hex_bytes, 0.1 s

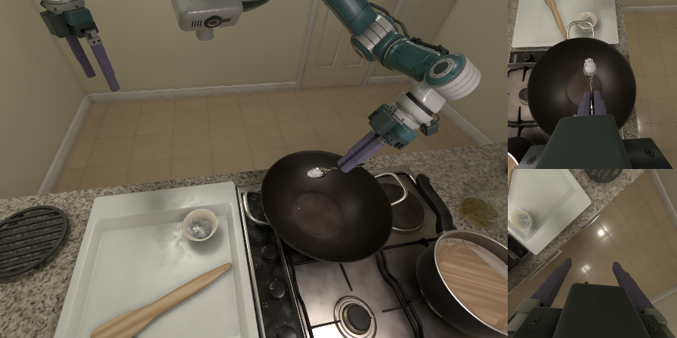R -331 286 493, 0 100 0, -82 0 57, 80. L 219 382 340, -48 87 -8, -23 -3 97, 6. Camera 575, 3 77 64, 100 -4 0

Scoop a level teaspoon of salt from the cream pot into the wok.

8008008008008008000007AC7E37EE85A76687AFFF
